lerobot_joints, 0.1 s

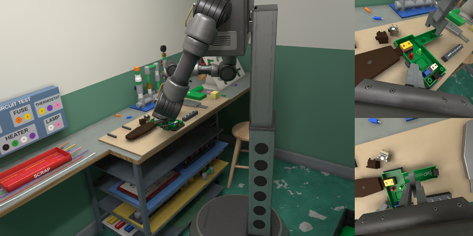R joints -2 6 -9 106 -15 -93 47, 422 -239 126, 19 -8 -98, -39 -92 -1, 13. L joints 26 14 -79 74 -11 -14 30, 408 -85 64, 28 -73 -62, -93 -36 0, 0. Torso joints 945. Base. Camera -134 1411 797, 27 -87 -41, -96 -26 -8
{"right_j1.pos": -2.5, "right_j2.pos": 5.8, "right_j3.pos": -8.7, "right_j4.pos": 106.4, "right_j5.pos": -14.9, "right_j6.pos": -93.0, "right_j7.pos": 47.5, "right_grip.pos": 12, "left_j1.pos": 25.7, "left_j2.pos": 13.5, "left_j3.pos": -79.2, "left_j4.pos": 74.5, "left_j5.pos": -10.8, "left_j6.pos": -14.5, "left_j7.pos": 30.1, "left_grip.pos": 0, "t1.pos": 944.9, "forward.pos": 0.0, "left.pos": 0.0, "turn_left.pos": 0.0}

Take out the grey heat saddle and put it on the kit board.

{"right_j1.pos": -7.4, "right_j2.pos": 1.8, "right_j3.pos": 7.1, "right_j4.pos": 110.2, "right_j5.pos": -23.1, "right_j6.pos": -91.8, "right_j7.pos": 39.8, "right_grip.pos": 0, "left_j1.pos": 25.8, "left_j2.pos": 13.0, "left_j3.pos": -79.4, "left_j4.pos": 72.8, "left_j5.pos": -11.2, "left_j6.pos": -14.6, "left_j7.pos": 30.2, "left_grip.pos": 0, "t1.pos": 944.8, "forward.pos": 0.0, "left.pos": 0.0, "turn_left.pos": 0.0}
